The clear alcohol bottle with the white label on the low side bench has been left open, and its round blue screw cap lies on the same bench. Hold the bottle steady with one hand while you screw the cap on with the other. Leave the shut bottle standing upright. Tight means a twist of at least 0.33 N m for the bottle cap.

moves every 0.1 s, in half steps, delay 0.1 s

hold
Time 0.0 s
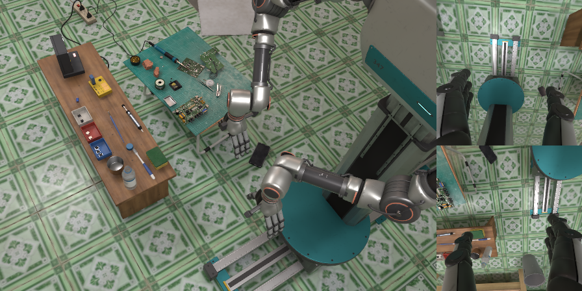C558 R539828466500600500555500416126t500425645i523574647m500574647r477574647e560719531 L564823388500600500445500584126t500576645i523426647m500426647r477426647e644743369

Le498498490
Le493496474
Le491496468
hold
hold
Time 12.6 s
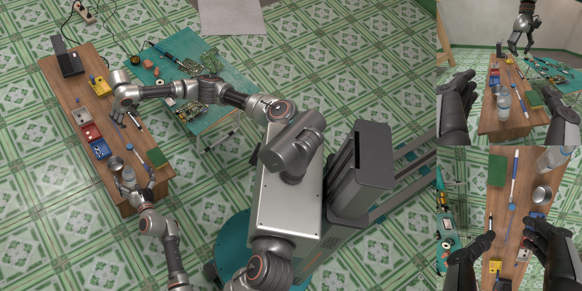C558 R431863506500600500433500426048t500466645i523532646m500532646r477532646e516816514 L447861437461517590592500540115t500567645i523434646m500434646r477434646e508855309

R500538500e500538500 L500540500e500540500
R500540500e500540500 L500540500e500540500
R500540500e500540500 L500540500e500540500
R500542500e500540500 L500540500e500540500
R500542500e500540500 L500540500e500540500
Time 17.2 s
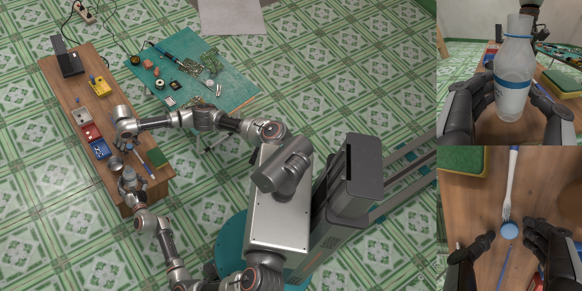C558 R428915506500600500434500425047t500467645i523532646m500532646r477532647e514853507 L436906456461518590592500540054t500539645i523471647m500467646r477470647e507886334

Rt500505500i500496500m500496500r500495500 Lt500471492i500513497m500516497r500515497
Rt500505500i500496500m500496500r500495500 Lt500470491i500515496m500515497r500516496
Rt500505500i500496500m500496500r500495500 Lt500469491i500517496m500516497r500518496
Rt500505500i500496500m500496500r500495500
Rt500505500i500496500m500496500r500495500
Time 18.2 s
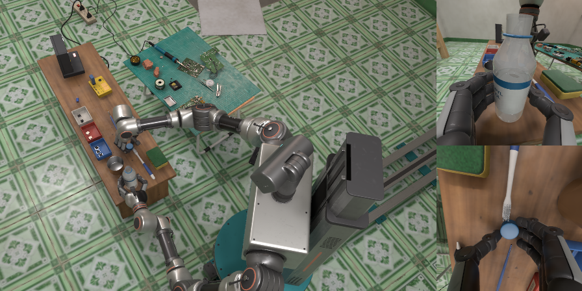C558 R428915506500600500434500425027t500478645i523519646m500523647r477518647e514853507 L436906456461518590592500540048t500536645i523473646m500471646r477471646e507886334

Ri500496500r500495500
Ri500501500r500495500
Rr500495500
Rr500495500
Rr500495500
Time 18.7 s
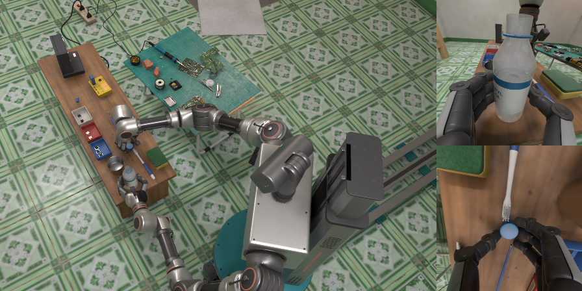C558 R428915506500600500434500425028t500477645i523518647m500523647r477512647e514853507 L436906456461518590592500540048t500536645i523473646m500471646r477471646e507886334

Rr500495500
Rr500495500
Rt500504499i500498500m500498500r500499499
Rt500508497i500496499m500496499r500498498
Rt500512496i500494498m500494498r500497497
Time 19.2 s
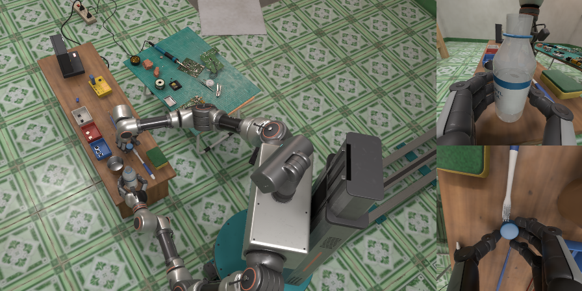C558 R428915506500600500434500425028t500478645i523518646m500523647r477506647e514853507 L436906456461518590592500540048t500536645i523473646m500471646r477471646e507886334

Rt500510497r500497499
Ri500494498m500493498
Rt500507498
hold
hold
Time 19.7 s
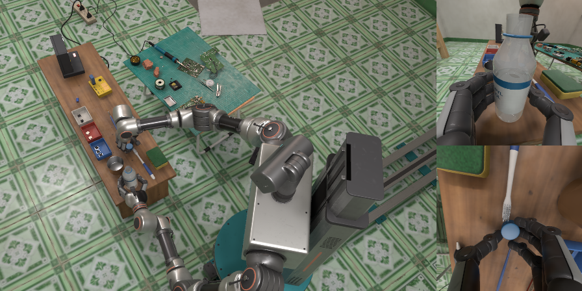C558 R428915506500600500434500425024t500481644i523517646m500523646r477503645e514853507 L436906456461518590592500540048t500536645i523473646m500471646r477471646e507886334

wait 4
R500496500
R500478500
R500456498500496500500
R502432492500472500500
R502418484500444500500
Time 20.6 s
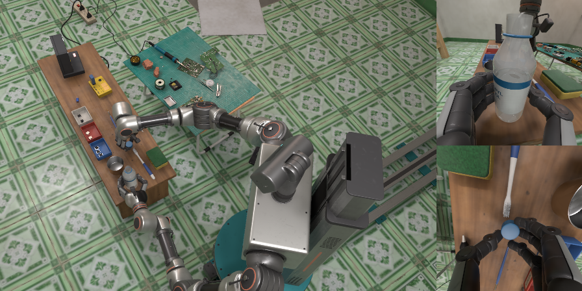C558 R428905505500600500441500419024t500481644i523517646m500523646r477503645e514850509 L436906456461518590592500540048t500536645i523473646m500471646r477471646e507886334

R505416478500426500500
R505420472500414498500
R507428466500410498500
R507436462498410498500
R509444456498410498500
